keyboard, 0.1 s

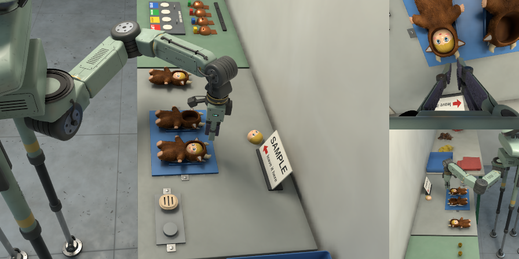R 124 805 776, 2 100 0, 8 0 100, 12. Base. Camera 899, 6 71 70, 100 -8 0

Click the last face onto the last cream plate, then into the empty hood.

> d23 r1 w10 e5 z40
